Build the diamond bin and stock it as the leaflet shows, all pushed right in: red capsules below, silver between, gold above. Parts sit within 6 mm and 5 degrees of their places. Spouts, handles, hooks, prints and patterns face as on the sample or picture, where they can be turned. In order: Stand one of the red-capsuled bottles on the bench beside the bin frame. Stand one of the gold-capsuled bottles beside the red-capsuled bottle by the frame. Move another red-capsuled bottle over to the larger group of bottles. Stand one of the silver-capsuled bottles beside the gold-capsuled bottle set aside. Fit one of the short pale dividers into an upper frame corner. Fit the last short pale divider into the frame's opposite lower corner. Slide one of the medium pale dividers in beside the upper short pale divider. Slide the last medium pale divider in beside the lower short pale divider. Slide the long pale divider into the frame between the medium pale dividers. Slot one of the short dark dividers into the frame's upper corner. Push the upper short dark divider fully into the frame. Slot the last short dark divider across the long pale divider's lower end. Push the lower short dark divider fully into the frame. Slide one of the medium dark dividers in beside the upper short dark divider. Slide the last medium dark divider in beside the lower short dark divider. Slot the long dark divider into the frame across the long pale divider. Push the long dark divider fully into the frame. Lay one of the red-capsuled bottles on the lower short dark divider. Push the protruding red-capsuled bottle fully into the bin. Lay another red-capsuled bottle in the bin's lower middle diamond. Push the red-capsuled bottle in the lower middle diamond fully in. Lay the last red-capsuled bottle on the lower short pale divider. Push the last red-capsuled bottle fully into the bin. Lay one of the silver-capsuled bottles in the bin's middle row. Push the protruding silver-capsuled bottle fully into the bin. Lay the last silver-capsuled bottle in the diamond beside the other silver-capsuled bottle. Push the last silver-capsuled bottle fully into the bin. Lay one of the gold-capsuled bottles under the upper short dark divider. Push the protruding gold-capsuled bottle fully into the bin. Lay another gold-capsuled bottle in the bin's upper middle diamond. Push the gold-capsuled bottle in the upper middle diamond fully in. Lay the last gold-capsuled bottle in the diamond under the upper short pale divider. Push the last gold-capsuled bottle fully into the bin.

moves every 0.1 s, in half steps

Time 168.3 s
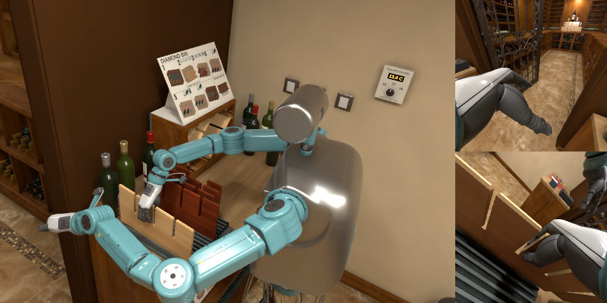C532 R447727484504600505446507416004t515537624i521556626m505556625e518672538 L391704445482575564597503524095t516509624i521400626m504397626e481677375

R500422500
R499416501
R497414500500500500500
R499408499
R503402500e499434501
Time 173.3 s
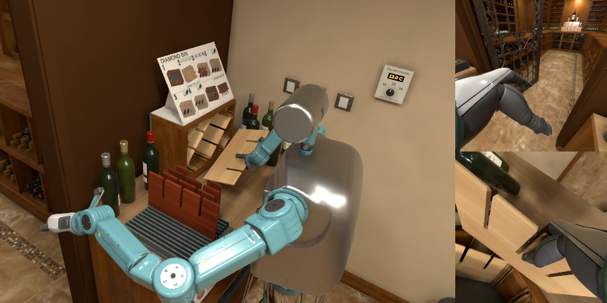C532 R532727594434520572551583524004t516537624i521556626m504556625e592670598 L391704445482575564597503524095t516509624i521400626m504397626e481677375

R510498513534478503500
R510498513533478502500
R508496514531480503500
R507496516532480505500
R504498516531480503500e521510496
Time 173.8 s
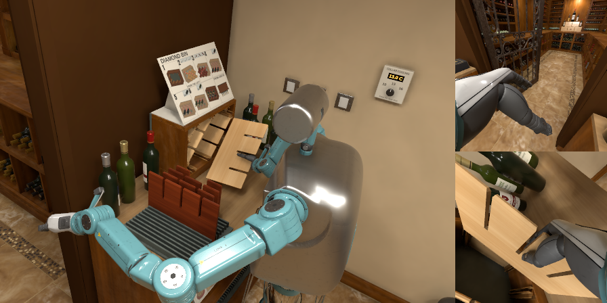C532 R534726597420498560540572556004t516537624i521556626m504556625e596672598 L391704445482575564597503524095t516509624i521400626m504397626e481677375

R493498518524484502500e521510496
R483498520516490502500
R486498514507494502500
hold
hold
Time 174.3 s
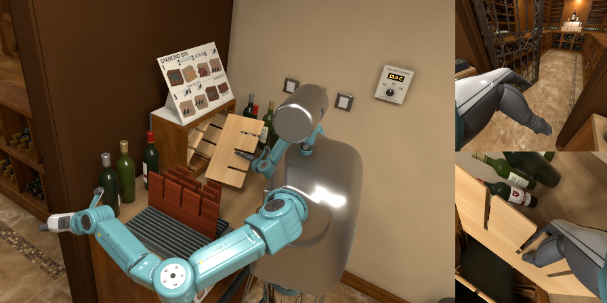C532 R532726600416492554535567566004t516537624i521556626m504556625e599673597 L391704445482575564597503524095t516509624i521400626m504397626e481677375

hold
hold
R493500504504504504500
R486500505506508509500
R482502507506508511500m500496499
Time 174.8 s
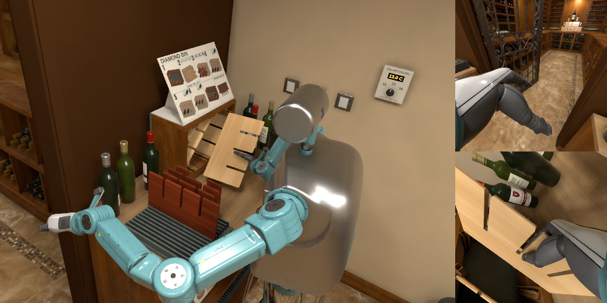C532 R530726601418487556535566566004t516537624i521556626m504556625e596675597 L391704445482575564597503524095t516509624i521400626m504397626e481677375

R482502507506508511500
R483500505507508510500
R486500505506508509500
R491500503
hold
